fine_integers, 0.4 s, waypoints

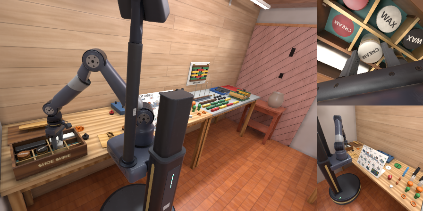R 308 391 68, 1 0 -100, -80 60 0, 49. Base. Camera -588 481 688, 68 -62 -39, -62 -77 12
30794,39093,6759,-14032,28052,-29,4933,0,0,0

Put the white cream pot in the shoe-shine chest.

30753,39072,6427,-14028,28050,-26,4332,3,3,1
